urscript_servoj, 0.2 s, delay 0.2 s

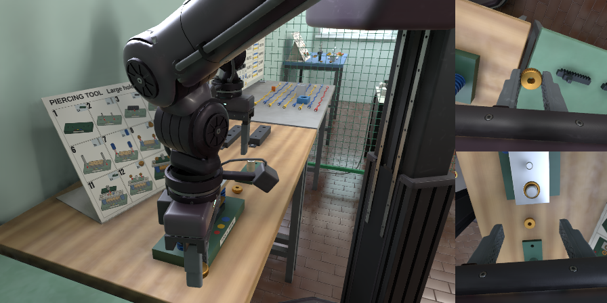R joints 86 30 -122 123 -62 -21 121, 293 -105 150, 0 0 -100, 85 -53 0, 72. L joints 72 51 -107 103 -62 -18 121, 397 225 107, 0 0 -100, 32 95 0, 27. Torso joints 889. Base. Camera 422 571 427, -17 -90 -39, -98 19 0
servoj([1.5080, 0.5165, -2.1334, 2.1446, -1.0800, -0.3617, 2.1063]) # right
rq_move(89) # right
servoj([1.2594, 0.8876, -1.8644, 1.8041, -1.0822, -0.3174, 2.1109]) # left
rq_move(193) # left
set_torso([0.889])
set_base([0.000, 0.000, 0.0000])

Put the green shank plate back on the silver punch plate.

servoj([1.3276, 0.8845, -2.1859, 2.2504, -0.9803, -0.6043, 1.7804]) # right
servoj([1.2734, 0.8829, -1.8871, 1.8033, -1.0702, -0.3117, 2.1154]) # left
rq_move(255) # left
set_torso([0.890])
